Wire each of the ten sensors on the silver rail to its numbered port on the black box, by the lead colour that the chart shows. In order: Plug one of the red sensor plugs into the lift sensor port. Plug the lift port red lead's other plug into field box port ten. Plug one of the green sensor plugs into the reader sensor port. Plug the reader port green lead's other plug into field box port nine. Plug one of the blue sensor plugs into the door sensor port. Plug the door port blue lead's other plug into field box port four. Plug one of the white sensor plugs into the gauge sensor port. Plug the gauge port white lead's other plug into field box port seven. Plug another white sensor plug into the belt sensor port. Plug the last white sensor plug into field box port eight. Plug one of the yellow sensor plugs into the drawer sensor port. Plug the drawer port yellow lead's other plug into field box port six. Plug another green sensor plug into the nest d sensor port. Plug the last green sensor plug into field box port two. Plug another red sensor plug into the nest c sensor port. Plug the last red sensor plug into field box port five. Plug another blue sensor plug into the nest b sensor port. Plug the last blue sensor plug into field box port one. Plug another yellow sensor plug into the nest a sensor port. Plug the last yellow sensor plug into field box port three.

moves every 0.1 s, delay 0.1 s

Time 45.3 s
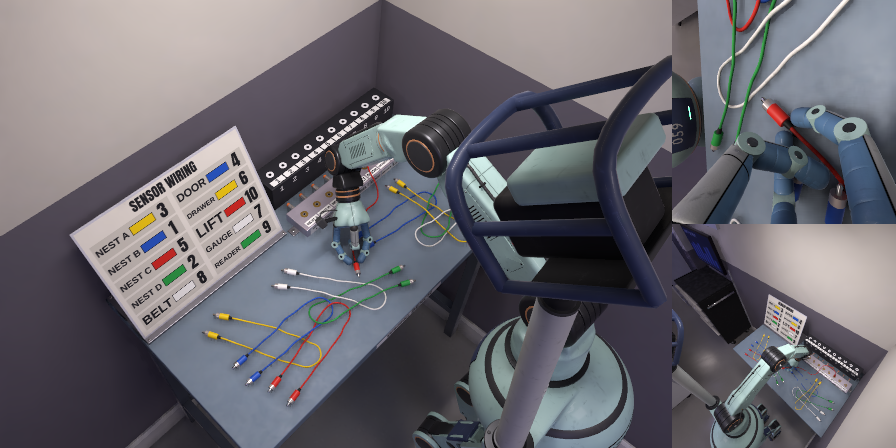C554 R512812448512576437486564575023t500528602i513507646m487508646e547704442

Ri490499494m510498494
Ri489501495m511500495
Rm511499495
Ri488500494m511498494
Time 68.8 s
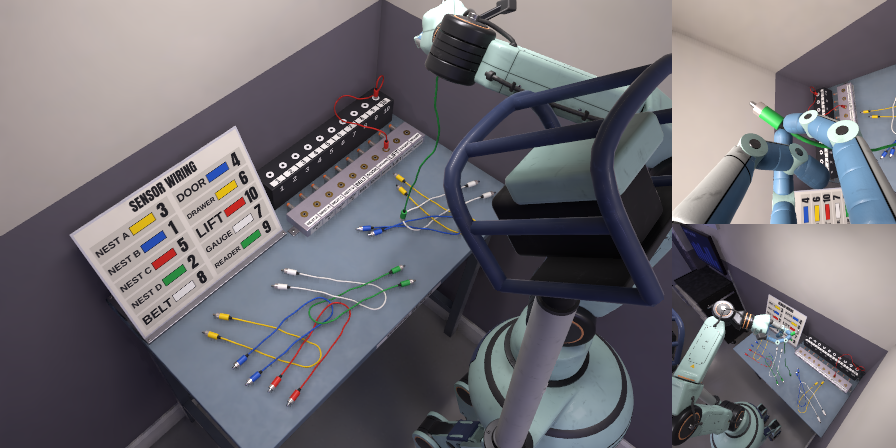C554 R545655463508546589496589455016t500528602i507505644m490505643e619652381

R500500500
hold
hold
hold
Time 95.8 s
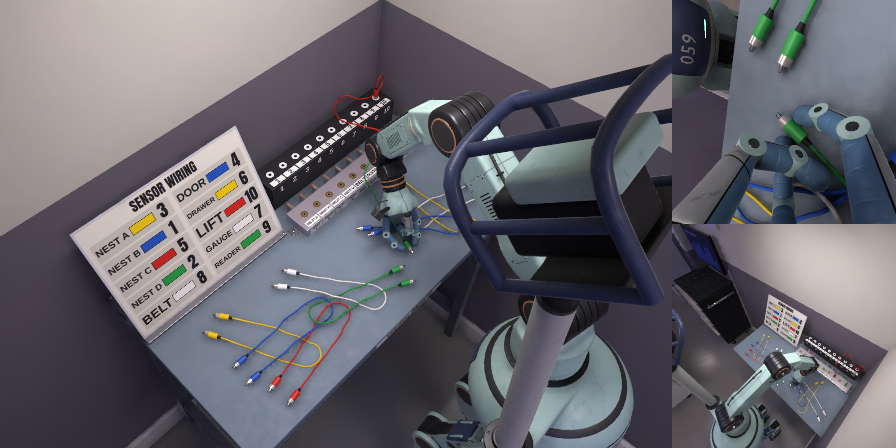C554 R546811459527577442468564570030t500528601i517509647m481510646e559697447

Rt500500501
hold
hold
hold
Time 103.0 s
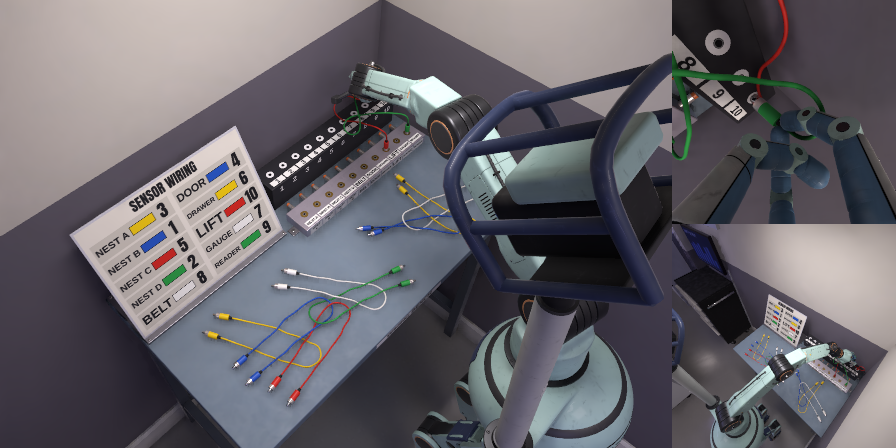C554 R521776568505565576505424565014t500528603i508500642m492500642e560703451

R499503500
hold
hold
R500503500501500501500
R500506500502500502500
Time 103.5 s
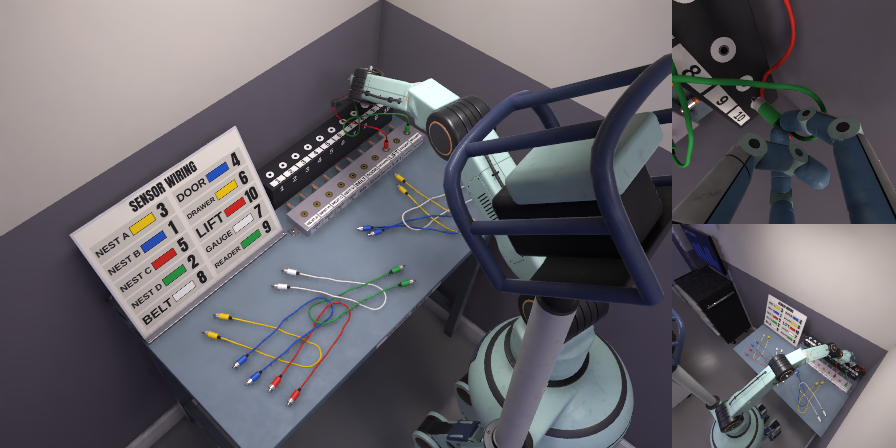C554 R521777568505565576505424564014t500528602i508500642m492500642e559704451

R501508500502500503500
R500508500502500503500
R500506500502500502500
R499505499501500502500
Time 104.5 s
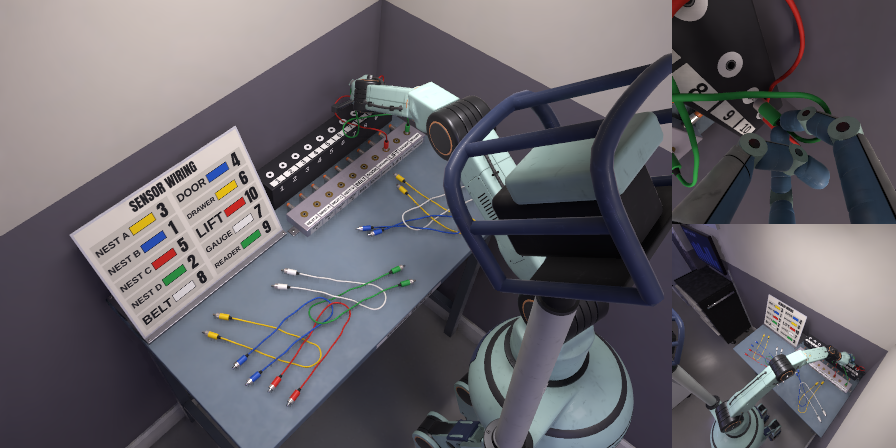C554 R521781568502562579509422561014t500528602i508500642m492500642e560704452

R499503500
R500504500
R500504500
R500505500
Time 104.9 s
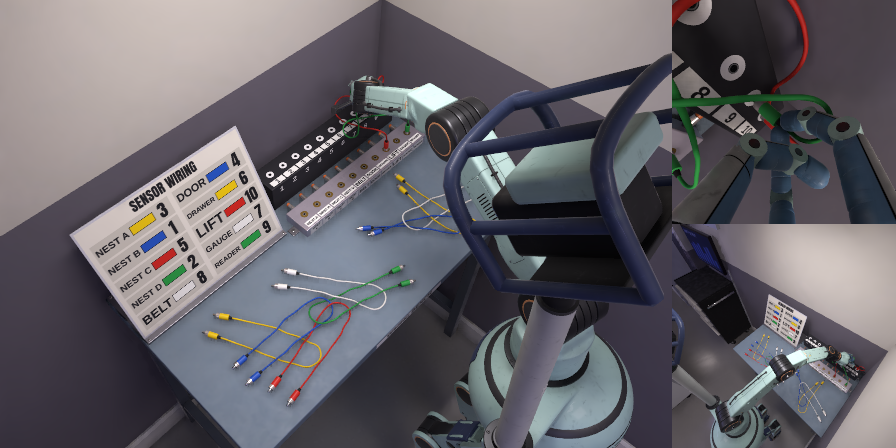C554 R520782568502562579508422561014t500528603i508500642m492500642e559705452

R500507499
R500510499
R500511499t500500498i487496492m512495492
R500513499t500500499i486494491m513493491
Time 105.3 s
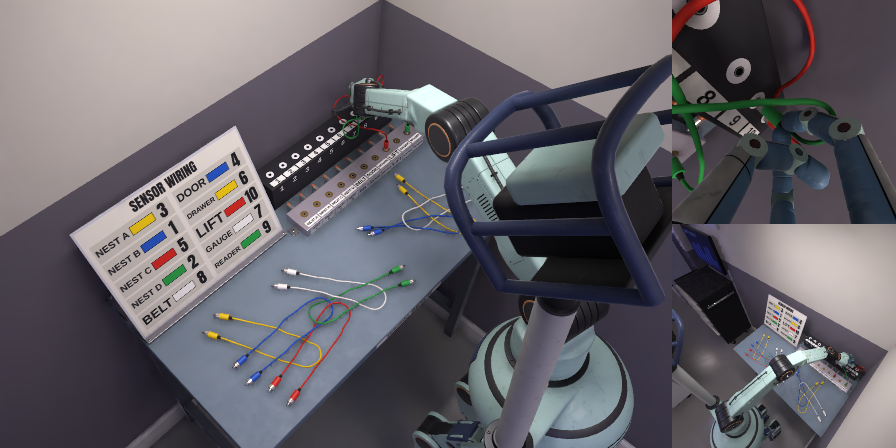C554 R520784568502561579509421561014t500528602i509502642m492502642e559706452

R500514499i486493490m514491490
R500516499t500500501m514490489
R500515499m515492490
R500518499
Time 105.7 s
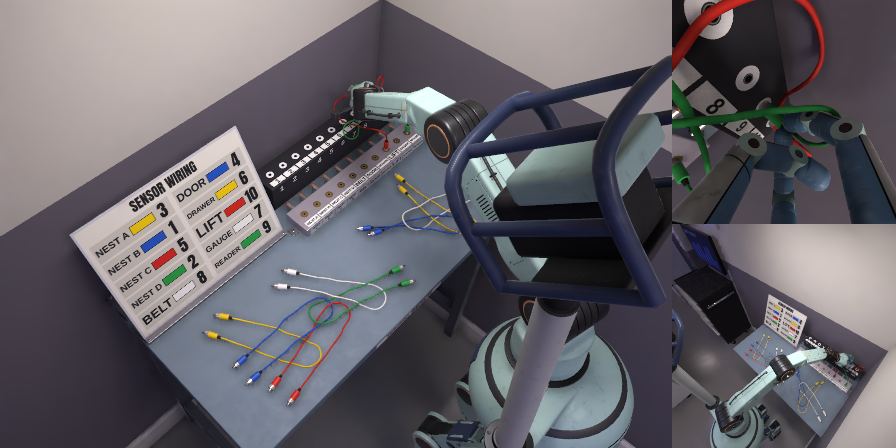C554 R520786567502561579509421560015t500528602i509503642m492504643e558706452

hold
hold
R500511501
R500506502
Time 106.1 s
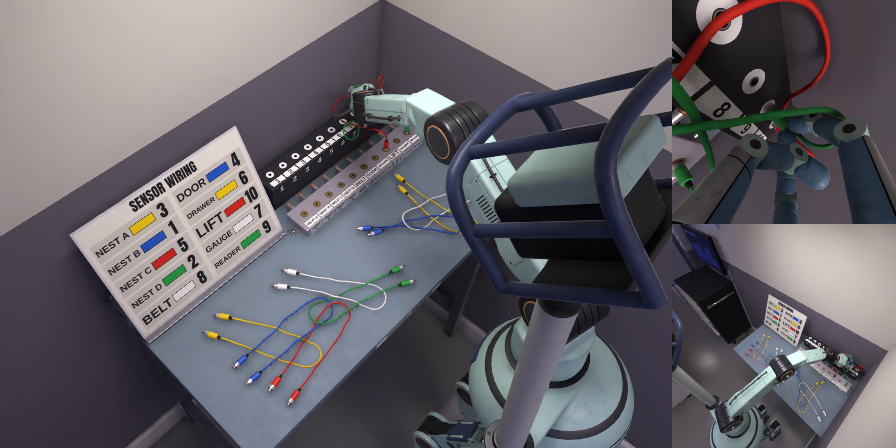C554 R520787567502560580509421560018t500528602i509507643m492508643e558707452

R500500503
R500495503
R500495502
R500496501
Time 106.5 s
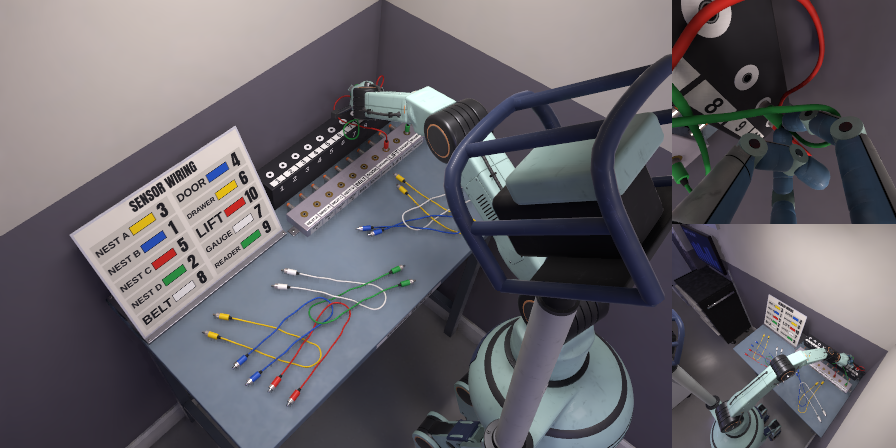C554 R520785568502561579509421561014t500528602i509501641m492502642e559706452

R500497500
Ri485497490m515496490
Ri485497490
Rt500500498i485496490m516495489
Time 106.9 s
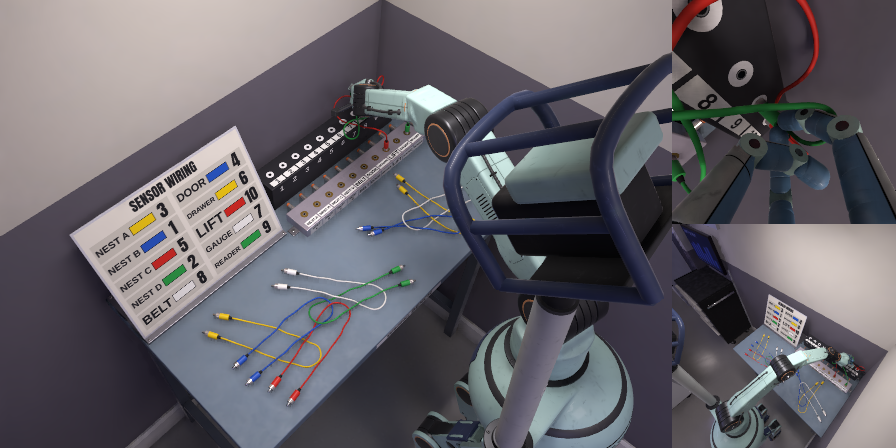C554 R520785568502562579508422561014t500528602i509498641m492499642e559706452

Ri505503502m496503501
Ri509506501m491506500
Ri508506500m493506500
Rt500500501i510507502m490507502
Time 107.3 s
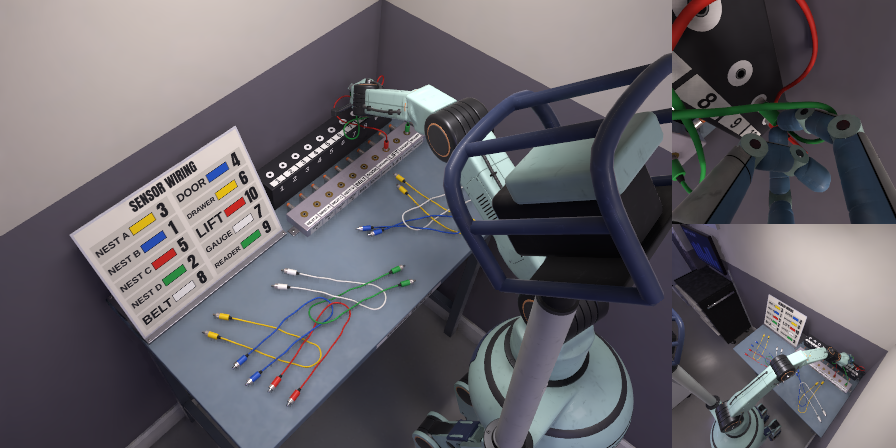C554 R520784568502562579509422561017t500528600i510499640m490500641e559706452

R500500500i505507505m495506504
Rt500500501i500505504m499504504
Rt500500501i497503503m502502503
Ri498502503m503501502
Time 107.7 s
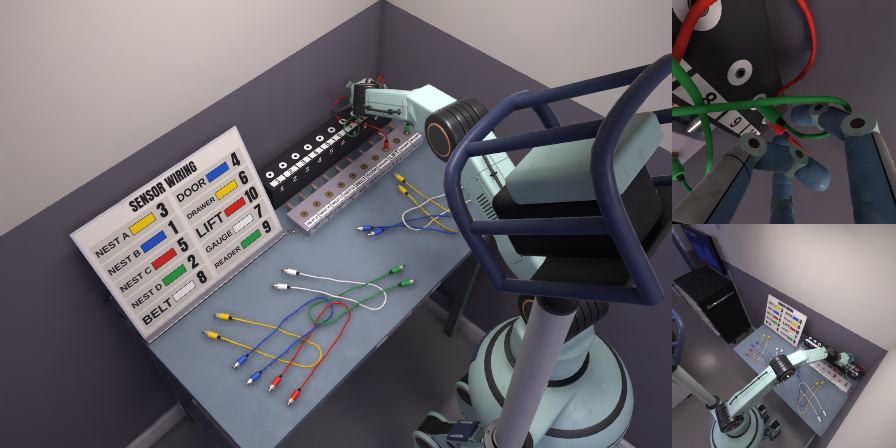C554 R520784568502562579509422561028t500528601i518506643m482507644e559706452

Rt500500501
hold
Rm501500500
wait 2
R500495488
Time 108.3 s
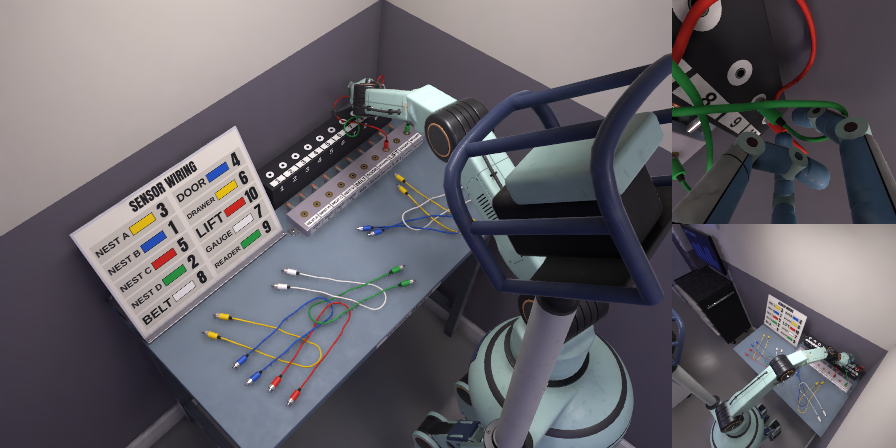C554 R520784568502562579509422561026t500529602i515508647m485509647e559706452

R500489474499501501500
R501486461492504505500
R505487453485508509500
R510491450480511512500
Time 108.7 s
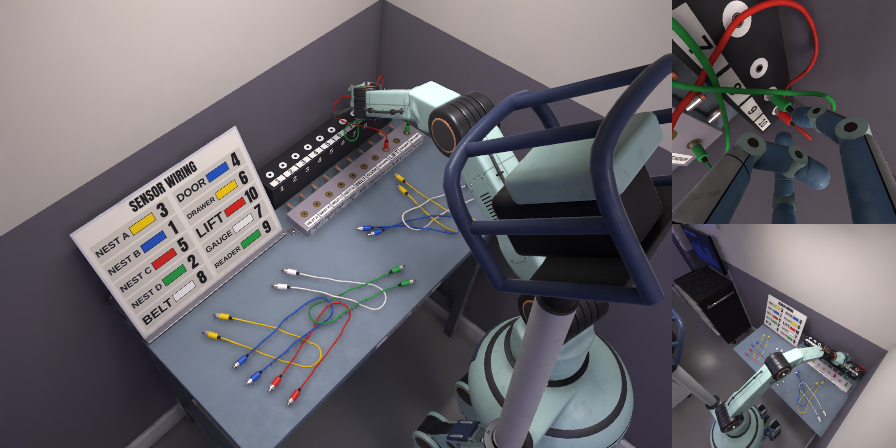C554 R521780558502565576513425565026t500529602i515508647m485509647e560696447

R514497450478512514500
R515501450477512514500
R516503450477513514500
R517506450476513515500
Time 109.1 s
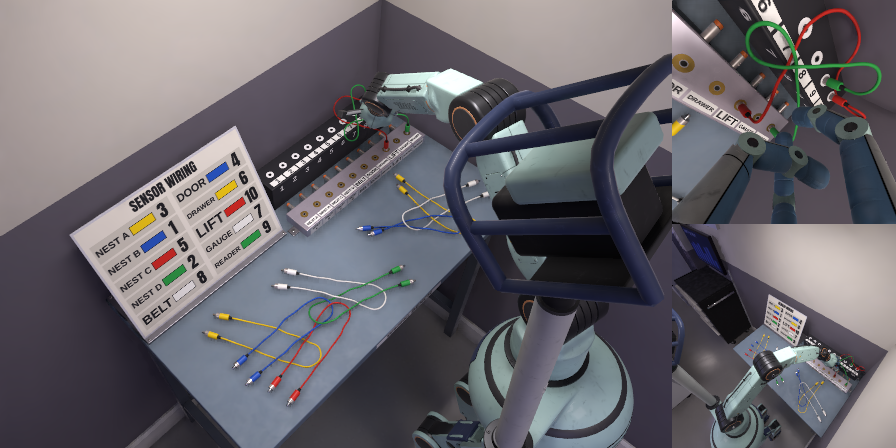C554 R526779536498585553537451579026t500528602i515508647m485509647e566682438

R517508451476512515500
R517510453476512515500
R516511453476513515500
R515513453476513515500
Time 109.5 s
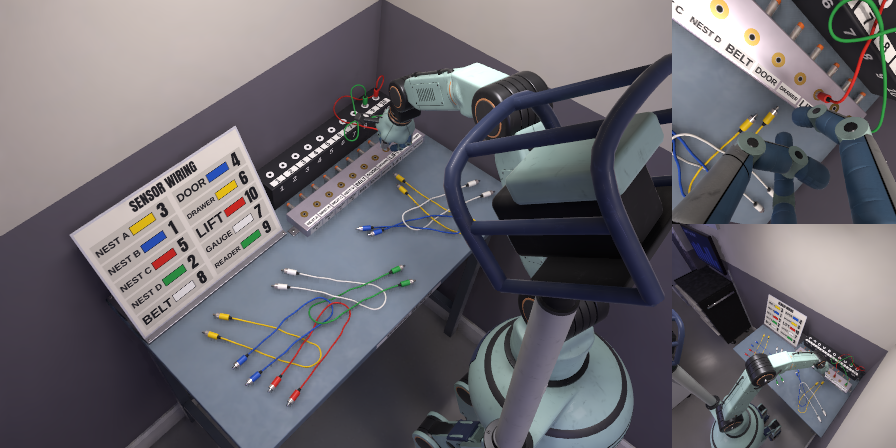C554 R534782514486596524559489580026t500529602i515508647m485509647e574674433

R514515455477512515500
R513517457477512516500
R510519459477513516500
R505522462477513515500
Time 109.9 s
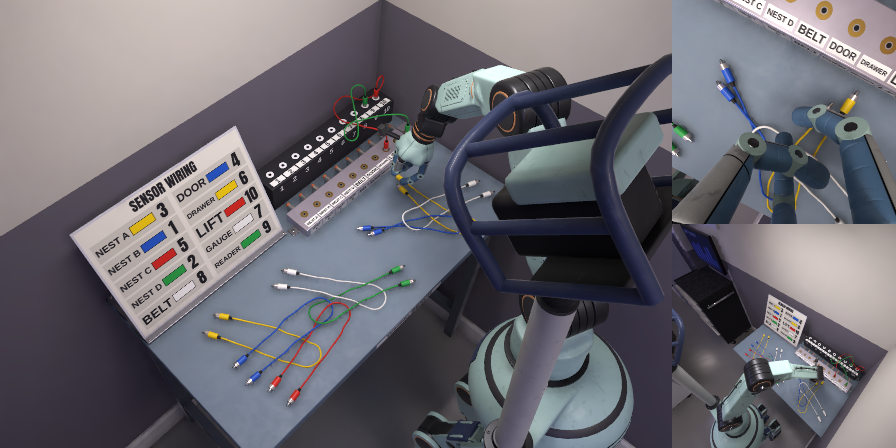C554 R540789493466594496571528565026t500528602i515508647m485509647e581672434

R501525465477512515500
R495526475482510512500
R490524484487507509500
R489519490493503505500
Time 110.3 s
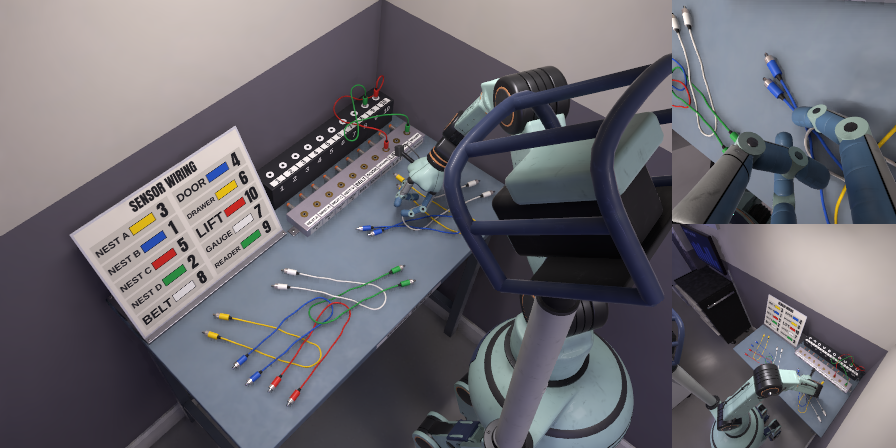C554 R540797479448582477571557541026t500529602i515508647m485509647e583678442

R491514494498501502500
R494508497
hold
hold
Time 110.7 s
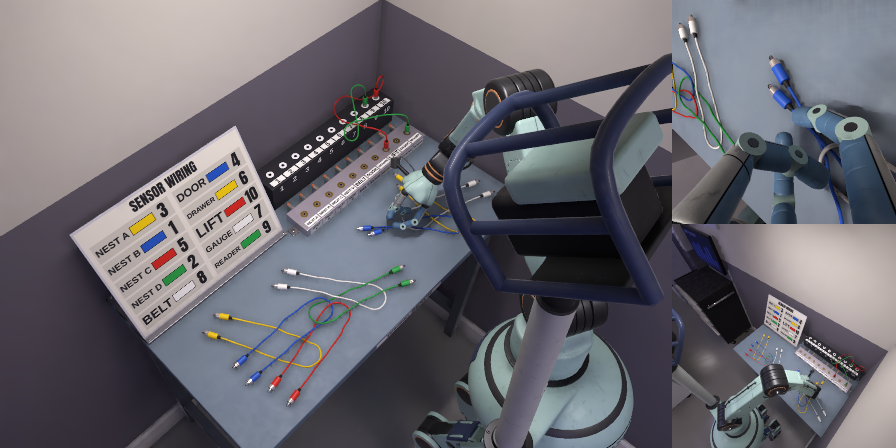C554 R536805475442576473569564532026t500529602i515508647m485509647e581683447

hold
R496501498
R491502496500501500500
R487503494
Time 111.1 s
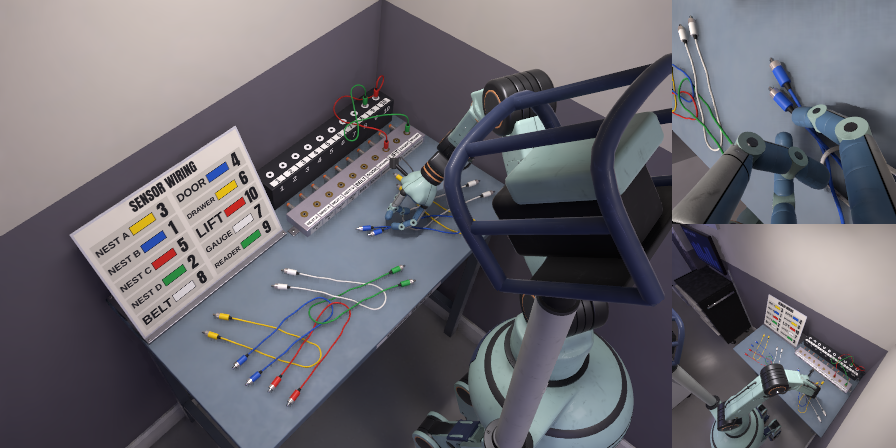C554 R534805474442576473569564532026t500529602i515508647m485509647e581683447

R485504494500502500500
R484504494
R484504494500502500500
R490506496
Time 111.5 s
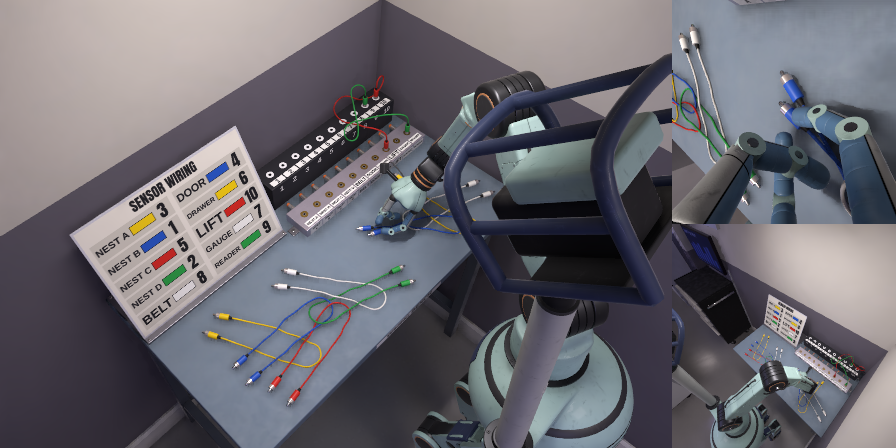C554 R528807471441577474570564531026t500529602i515508647m485509647e577684446

R497509499
R500508500
R501506500
R501503498500498500500i500501500
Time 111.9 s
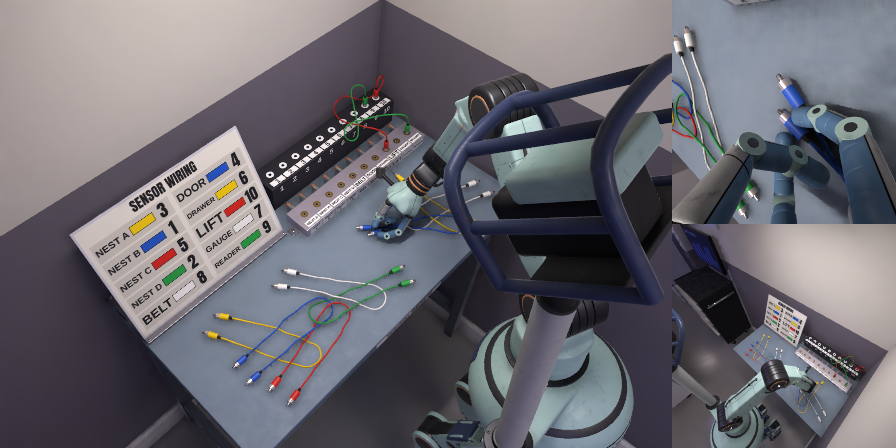C554 R526810471441577475570564530026t500528602i515508647m485509647e575686446

R502501496500495500500
R503500494500492500500i500502501
R504501492500489500500i500503501
R505501491500487500500
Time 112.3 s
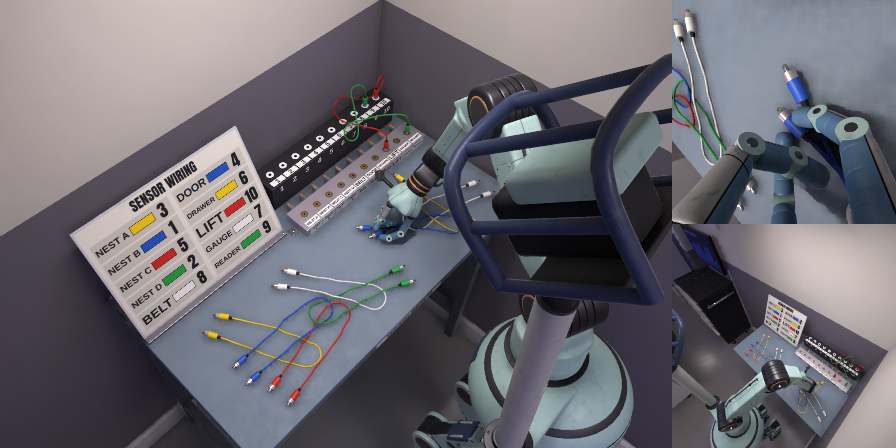C554 R527811469443577470567564536026t500529602i515509647m485509647e575686447

R506500490500487500500i499501500
R505500492500490500500i500499500
R504499495500493500500
R502496498500496500500i500499499
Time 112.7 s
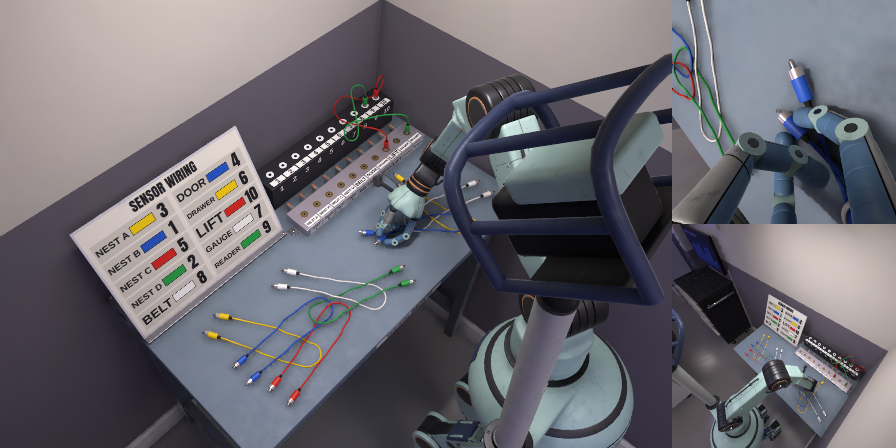C554 R530811465449577461560564547027t500529602i515510647m485509647e574687448

R502492500
R508490506
R515489512
R518491515
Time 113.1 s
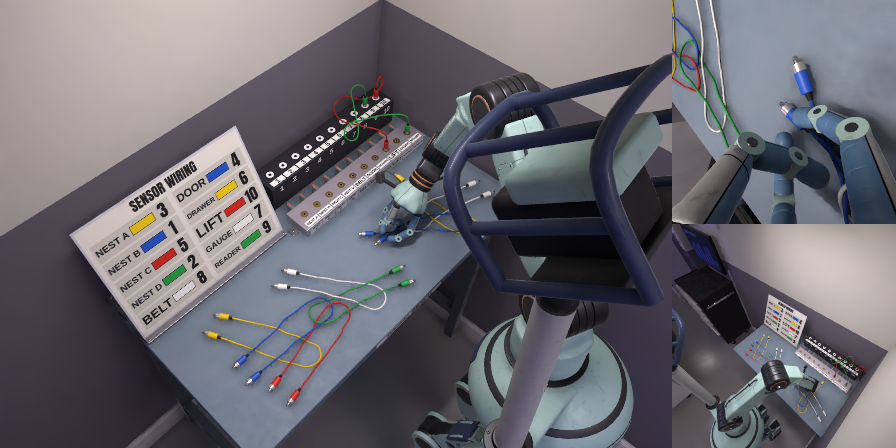C554 R533807466450577460559564549026t500529602i515509646m485509647e576686447

R517495514
R510498509
hold
hold
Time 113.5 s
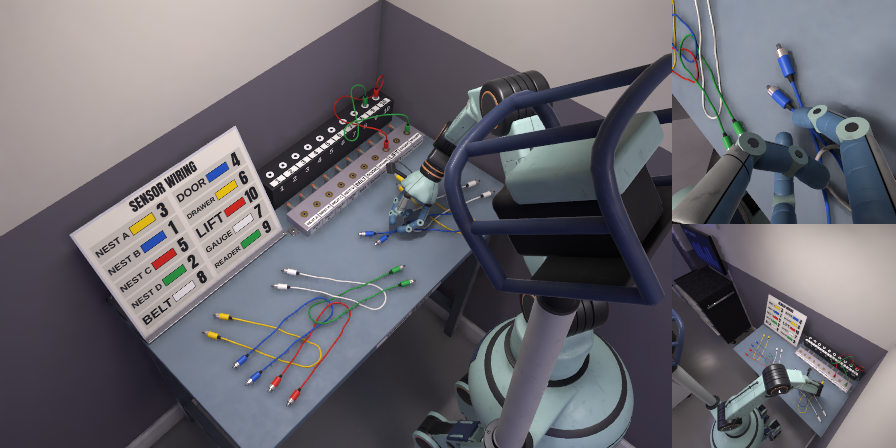C554 R538805471450577460559564548026t500529602i515509646m485509647e580685448

hold
R497503499
R495506498500499500500
R493508497
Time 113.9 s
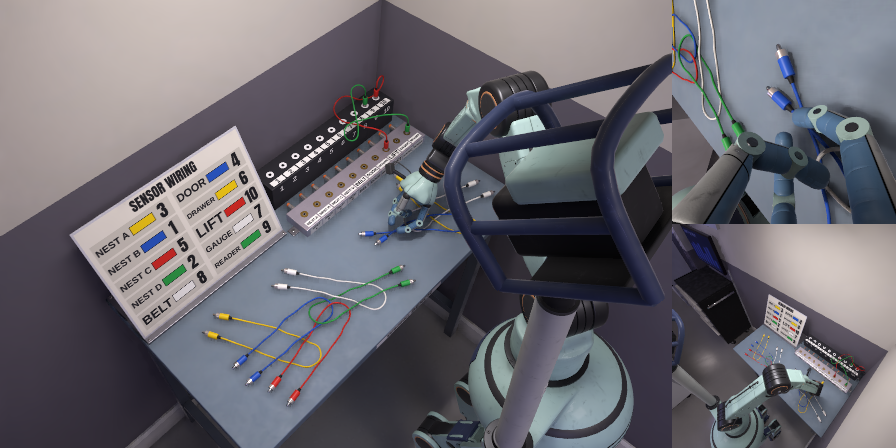C554 R538805471450577460559564548026t500529602i515509646m485509647e580686448

R493509497500499500500
R493509496
R494509496
R496508497
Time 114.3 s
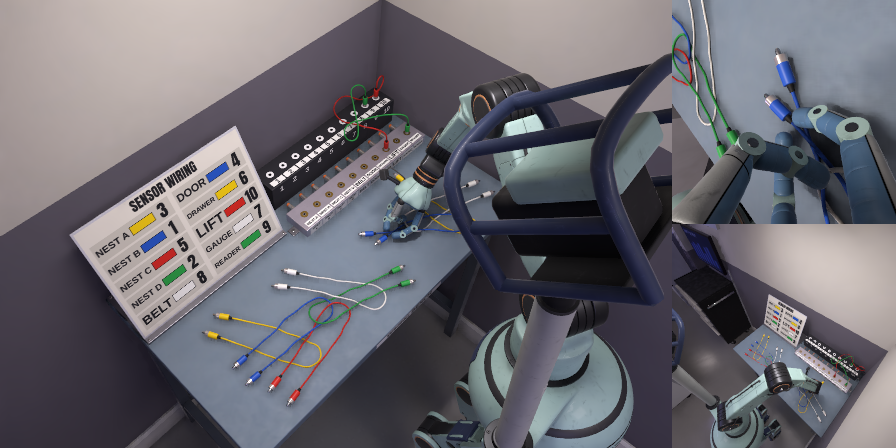C554 R534810469451577459558564549026t500529602i515509646m485509647e577688450

R498507498
R499507499
R499507499
R499506499i501503502m499504501
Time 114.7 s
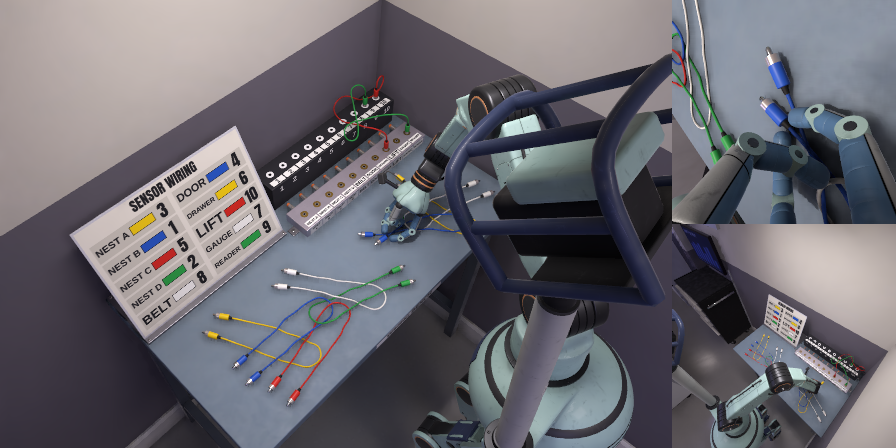C554 R534812469451577459559564549024t500528602i514505645m485506646e576690451

Rm499508503
Rm498512504
Rm498516505
Rt500500499m497519505
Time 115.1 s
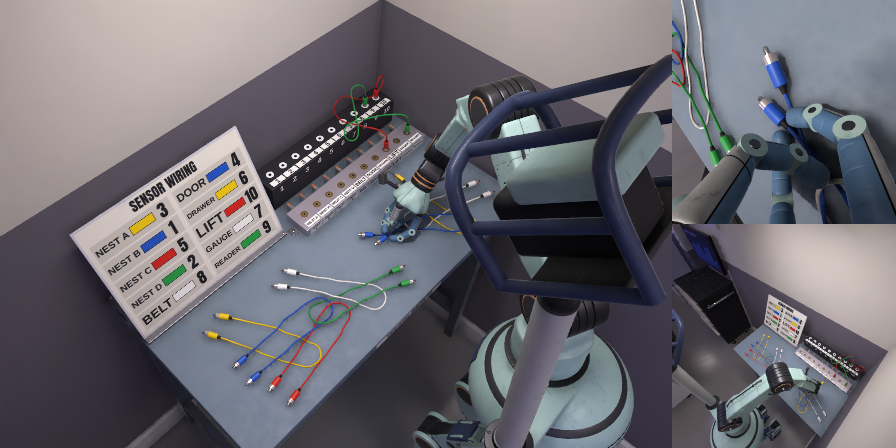C554 R534812469451577459559564549022t500528603i513503644m486505645e576690451

Rt500500498i487497497m500512504
Ri482494489m501505502
Ri482494489m501503501
Rt500500501i484492488m514495494
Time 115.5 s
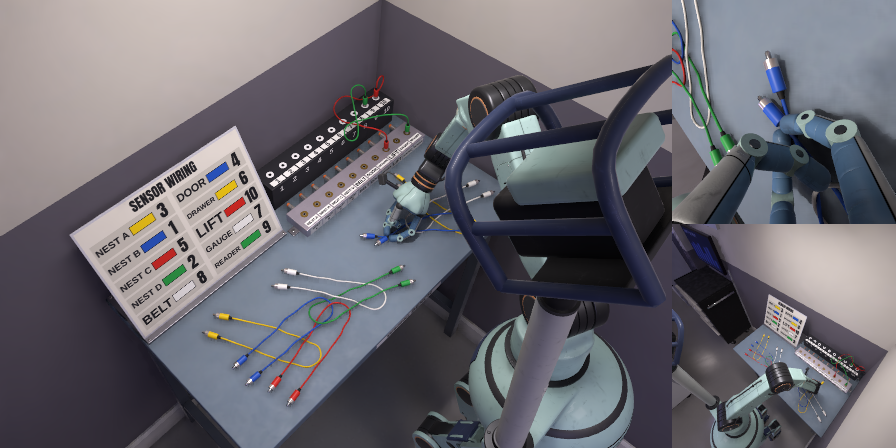C554 R534813468451577459559564549014t500529601i504501641m488504645e576690451

Ri484494487m518494489
R499502499500500500500t500500502i483495487
Ri483497487
hold
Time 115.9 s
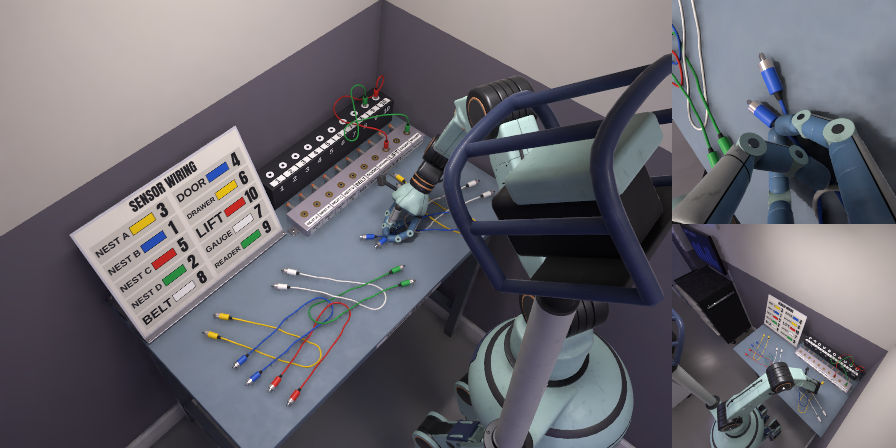C554 R533814468451577459559564549013t500529602i503498639m489499643e576691451

Rm516497491
Rt500500499
Rt500499498
hold
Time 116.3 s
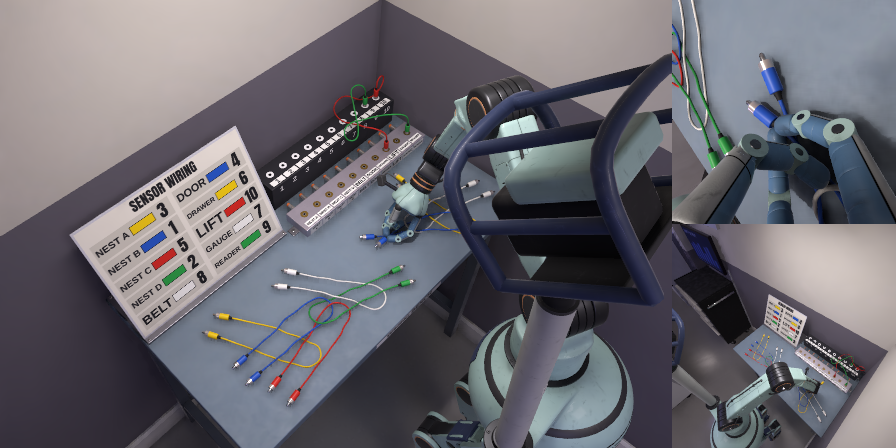C554 R533814468451577459559564549013t500529602i503497639m489499643e576691451

hold
R499488501
R497474502
R496465501
R496459501
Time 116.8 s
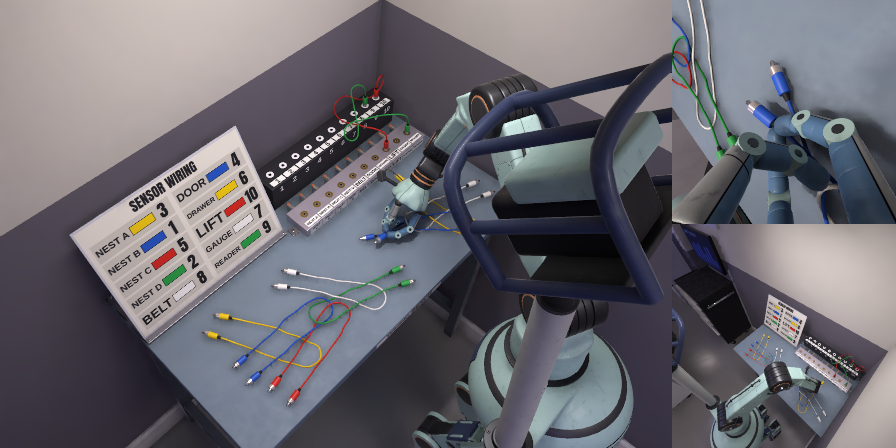C554 R533808469451577459559564549013t500528601i503497639m489498643e576687448

R496450502499503502500
R495443503498506504500
R495438503497508506500
R494436503497509507500
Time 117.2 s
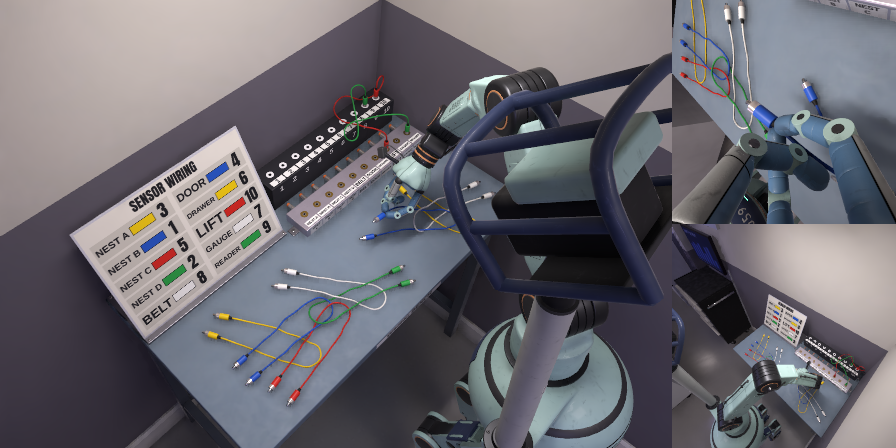C554 R531787470447575461559566546013t500527601i503497639m489498643e580675438

R493435503497511507500
R493435504496511507500
R493434504496511508500
R493434504496511508500
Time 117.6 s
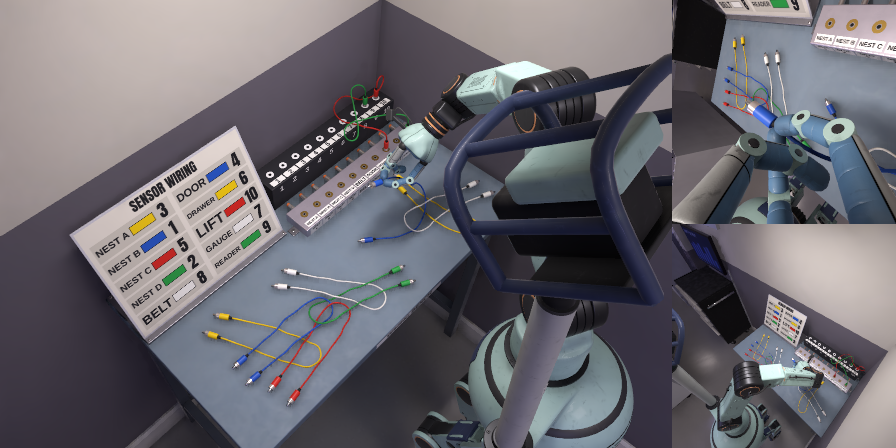C554 R528762471436569466559573535013t500528601i503497639m489498643e586664424

R494435503497511508500
R494436503497511508500
R494434502497511509500
R495435502497511508500
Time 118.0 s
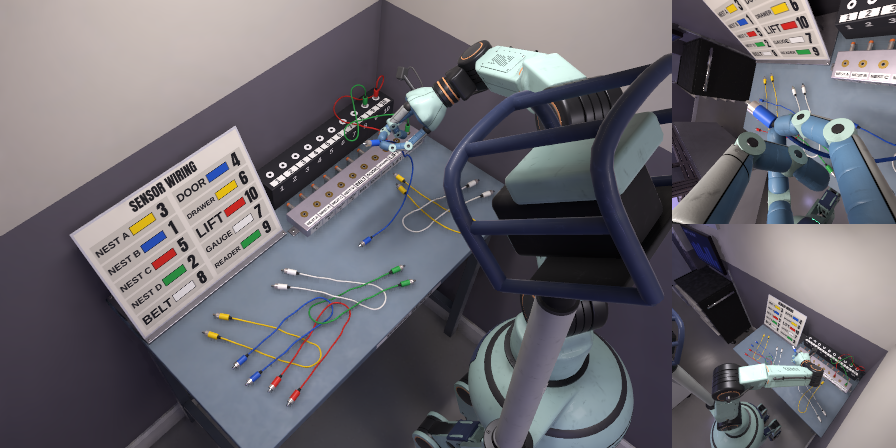C554 R525729473422558476555581521013t500528601i503497639m489498643e591657410

R497435502497510507500
R497434501497509507500
R499435498498507506500
R500435496498505504500
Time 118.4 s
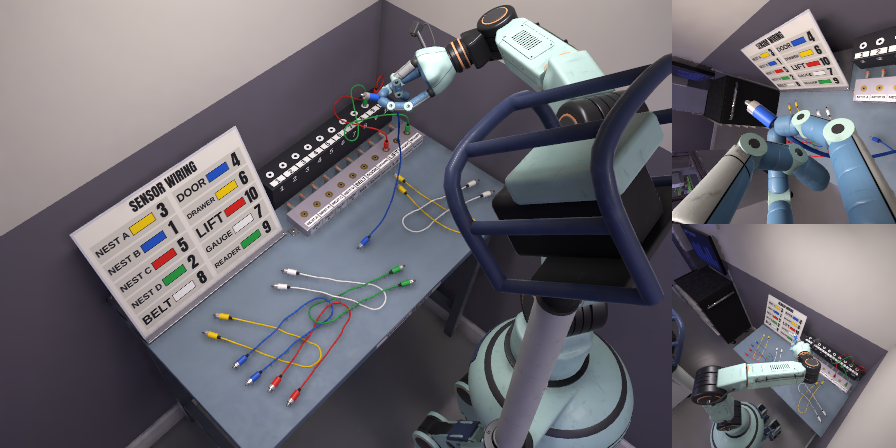C554 R523699473414549487548587509013t500528601i503497639m489498643e594654398

R502438492499504503500
R503441490499504503500
R504449489
R505458489
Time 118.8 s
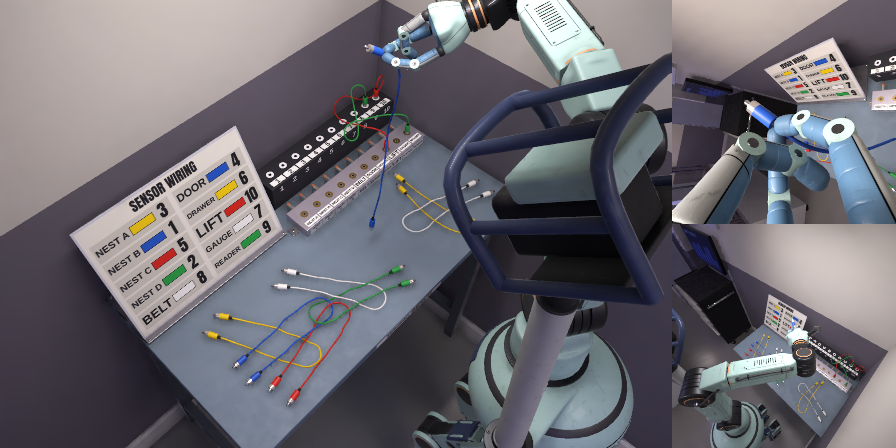C554 R524672470411545492544590504013t500528601i503497639m489498643e596652390

R505468489500500501500
R504477488
R504485488
R505492488
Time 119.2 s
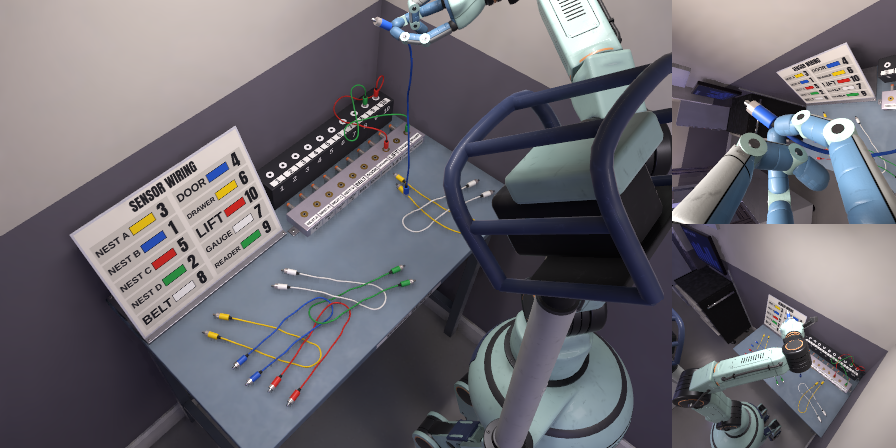C554 R526657465410544493544590504013t500527601i503497639m489498643e597652387

R506497487
R505500487
R503500491
hold
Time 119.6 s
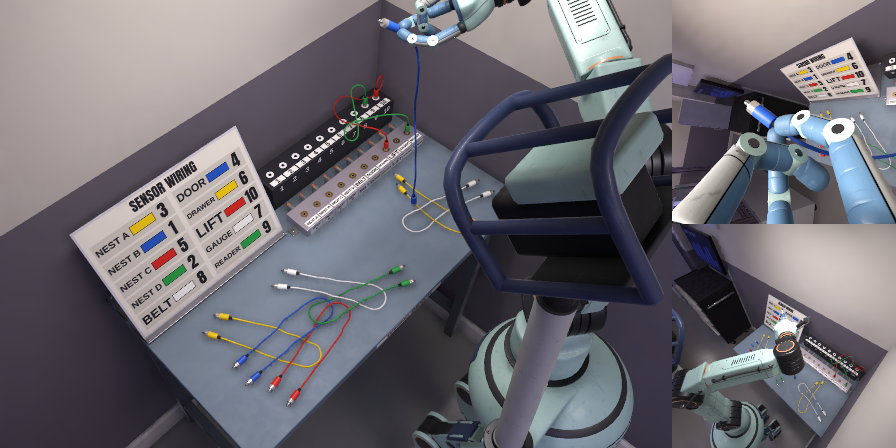C554 R528655459410543493543590504013t500528601i503497639m489498643e597652381

hold
hold
hold
hold
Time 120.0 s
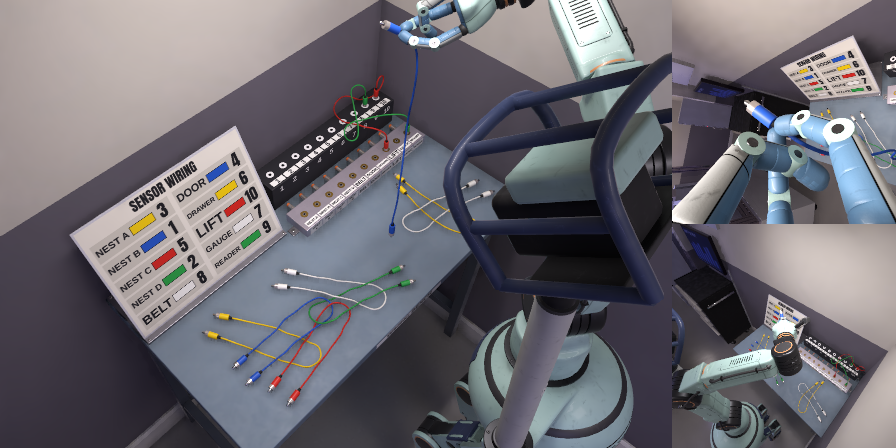C554 R528655459410543493543590503013t500528601i503497639m489498643e597652381

hold
hold
hold
hold
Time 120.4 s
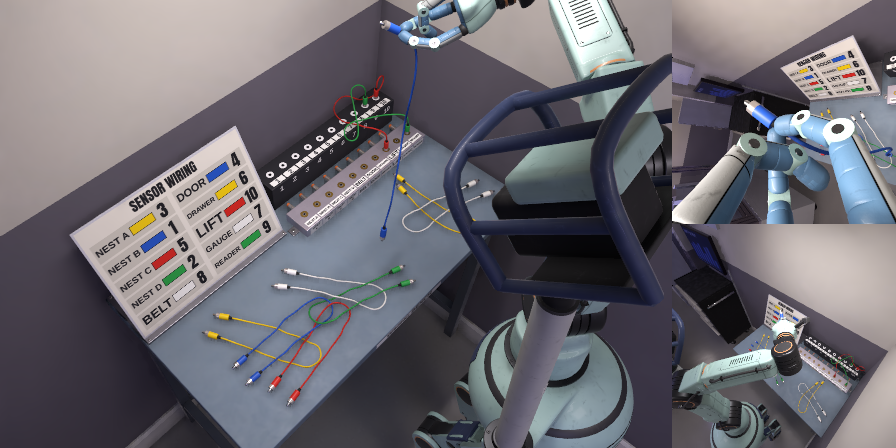C554 R528655459410543493543590504013t500528601i503497639m489498643e597652381

hold
hold
hold
hold
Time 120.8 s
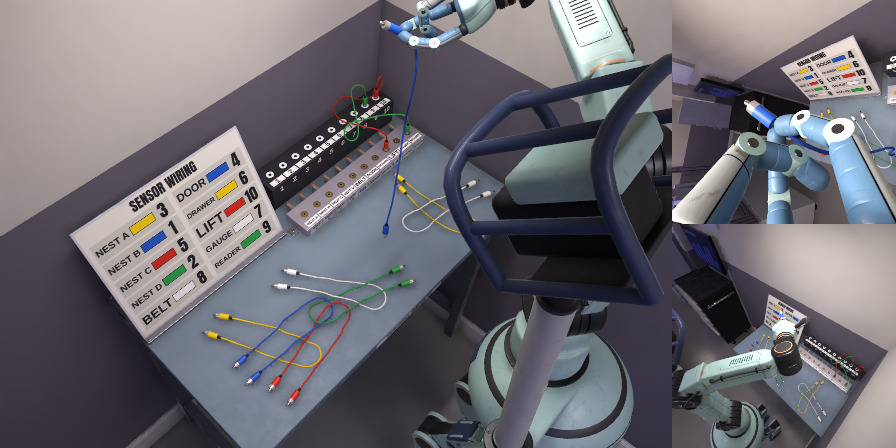C554 R528655459410543493543590504013t500528601i503497639m489498643e597652381

hold
hold
hold
hold
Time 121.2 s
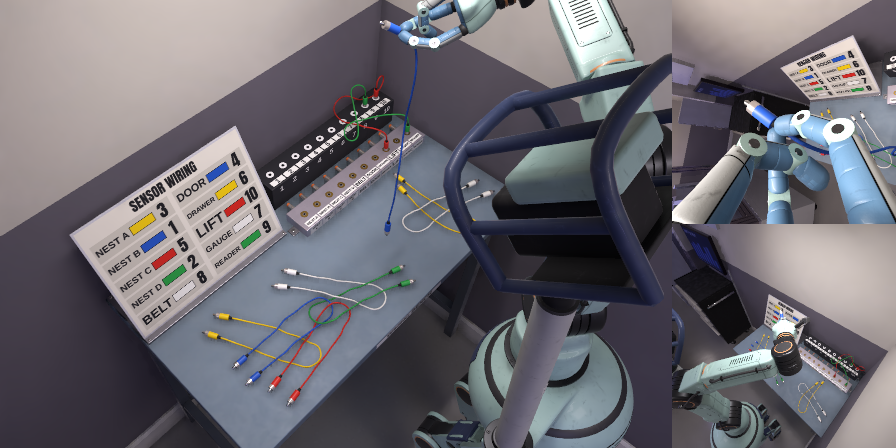C554 R528655459410543493543590504013t500527601i503497639m489498643e597652381

hold
hold
hold
hold
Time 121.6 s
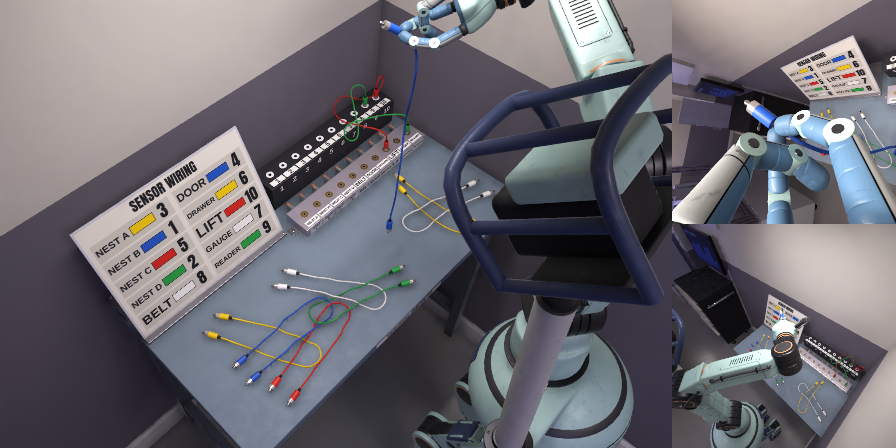C554 R528655459410543493543590504013t500528601i503497639m489498643e597652381

hold
hold
hold
hold
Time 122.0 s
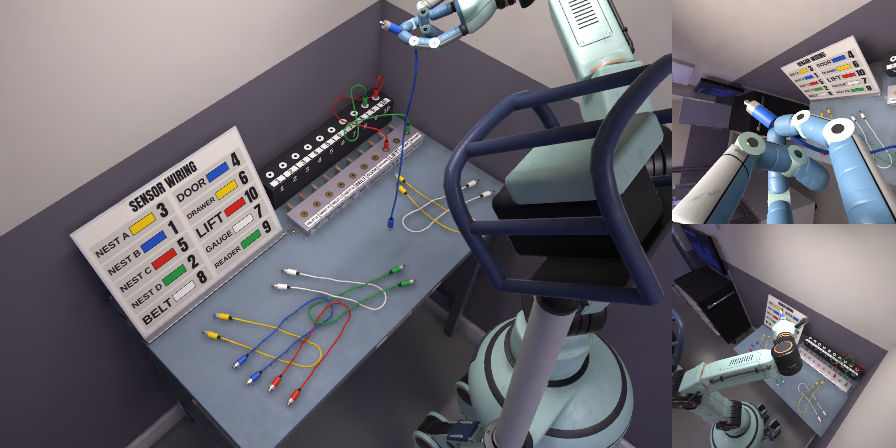C554 R528655459410543493543590504013t500528601i503497639m489498643e597652381

hold
hold
hold
hold
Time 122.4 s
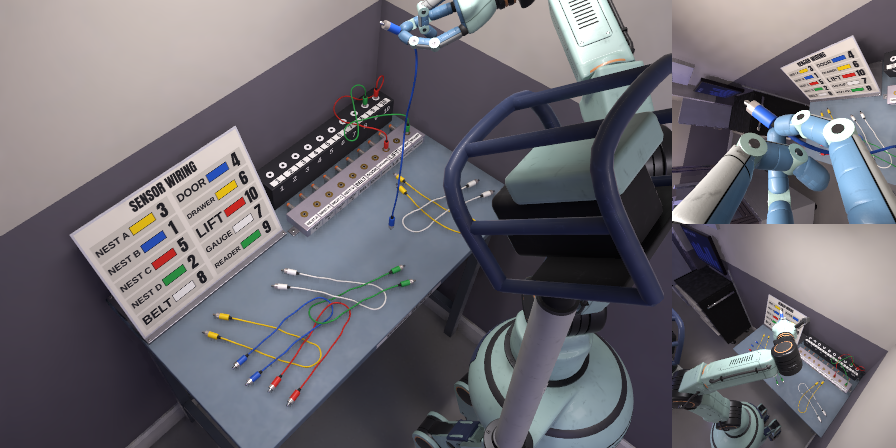C554 R528655459410543493543590504013t500528601i503497639m489498643e597652381

R500512500
R501525499501500499500
R500532499507497493500
R500538499513494487500
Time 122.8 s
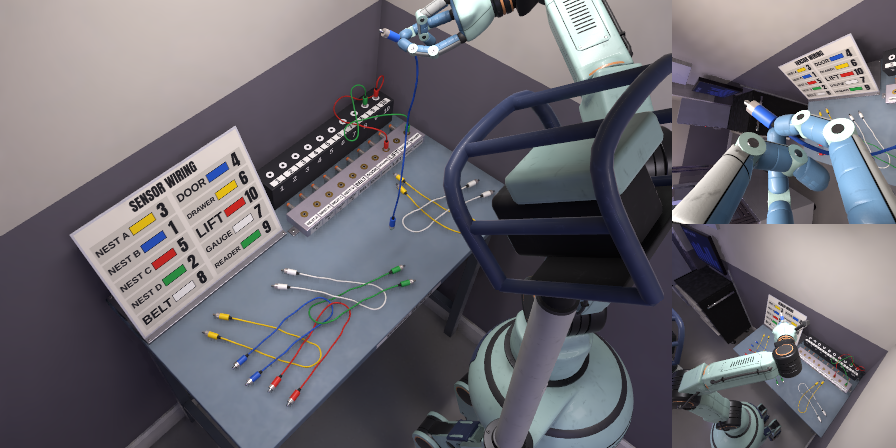C554 R528660459410544493544590504013t500528601i503497639m489498643e598652379

R499546501515493484500
R499553501516493483500
R499557502517493482500
R499559504517493482500
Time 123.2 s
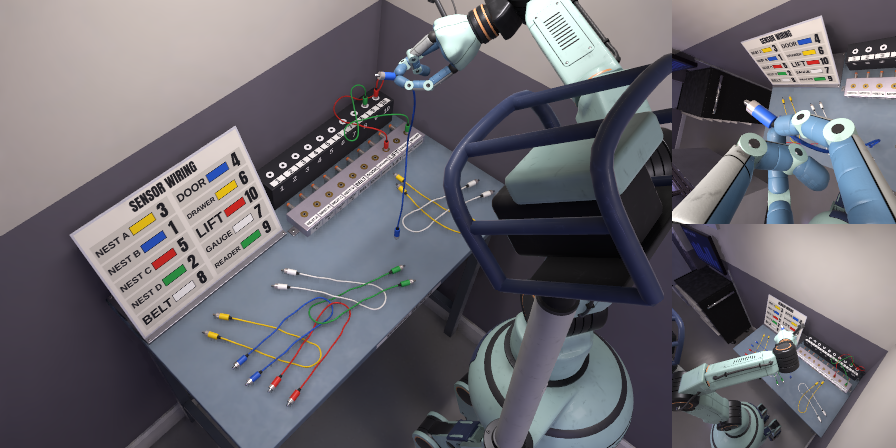C554 R528681459422563496560575527013t500527601i503497639m489498643e599652378

R498559508517493482500
R498558512517493482500
R497555517518493482500
R496552520518493482500
